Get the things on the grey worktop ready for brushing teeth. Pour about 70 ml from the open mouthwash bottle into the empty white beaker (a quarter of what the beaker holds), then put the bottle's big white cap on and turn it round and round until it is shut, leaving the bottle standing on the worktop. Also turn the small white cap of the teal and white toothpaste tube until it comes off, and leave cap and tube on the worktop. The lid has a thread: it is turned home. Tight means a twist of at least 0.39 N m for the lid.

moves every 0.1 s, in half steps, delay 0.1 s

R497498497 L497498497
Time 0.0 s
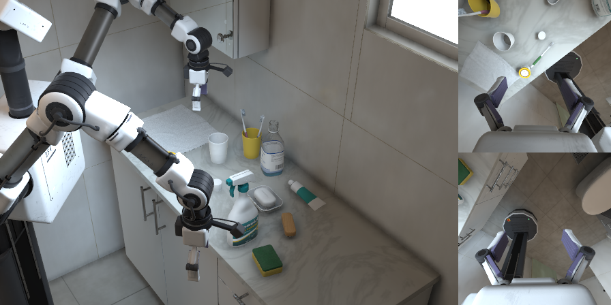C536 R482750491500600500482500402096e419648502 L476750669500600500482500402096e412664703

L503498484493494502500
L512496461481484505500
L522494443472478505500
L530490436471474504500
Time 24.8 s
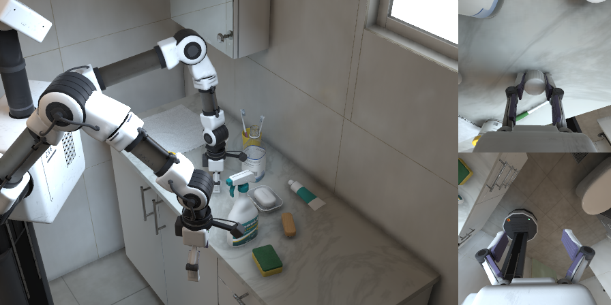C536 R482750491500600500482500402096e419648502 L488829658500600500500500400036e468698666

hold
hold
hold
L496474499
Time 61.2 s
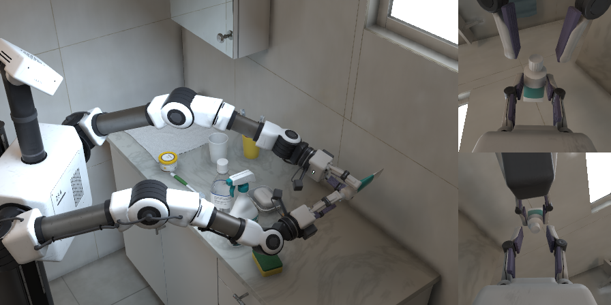C536 R569756552583487554513410459045e450730520 L583754561579530446490592537040e464718610

R508492509
hold
hold
R496498499500500500463
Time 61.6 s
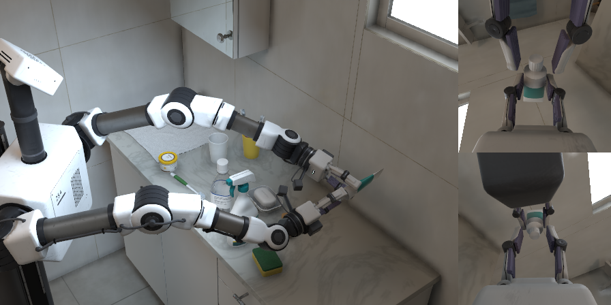C536 R572755554583487554513410459045e451735521 L583753561579530446490592537040e464718610

hold
hold
hold
hold
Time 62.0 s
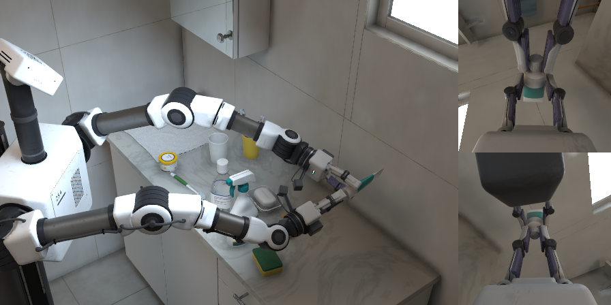C536 R572755553583487554513410459018e452735521 L583753561579530446490592537040e464718610

hold
hold
R494498501
hold
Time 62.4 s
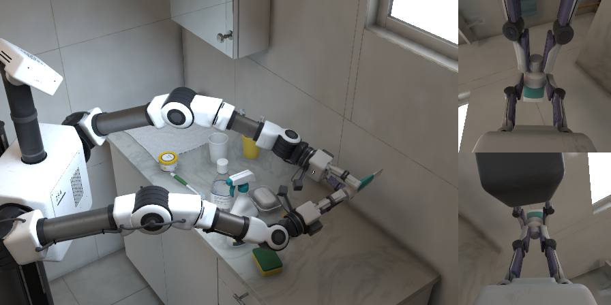C536 R572755553583487554513410459018e452735521 L583753561579530446490592537040e464718610

hold
hold
hold
R493498502
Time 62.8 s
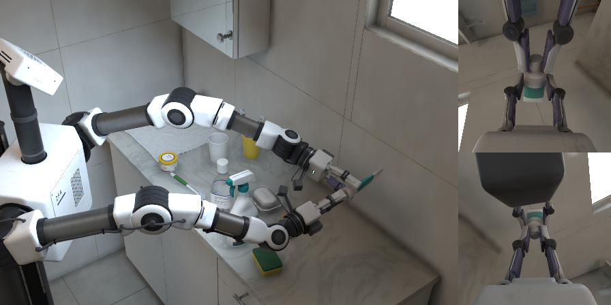C536 R572755554583487554513410459018e452735521 L583753561579530446490592537040e464718610

hold
hold
hold
R493498499482502487500
